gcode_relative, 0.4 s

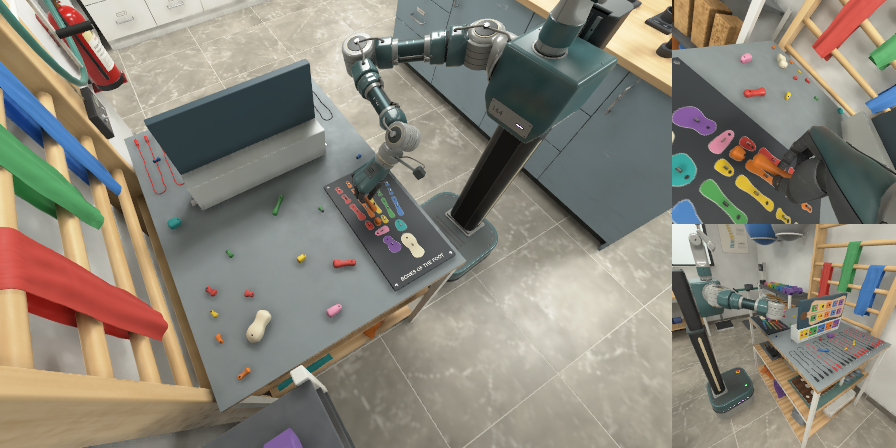R 501 -94 859, 1 -5 -100, 100 -4 1, 0, tips 15 35 124, 16 57 125, 6 44 67, -9 40 59, -21 39 53. Base. Camera 878 309 1692, -26 -41 -88, -82 58 -2

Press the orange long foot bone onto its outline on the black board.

G91 G1 X0.4 Y-2.9 Z-8.3 A3.1 B-0.5 C-2.2 S0.0
M100 (middle) 0.1 0.7 -2.5
M100 (ring) -0.3 0.8 -1.1
M100 (little) -0.4 1.1 -1.1
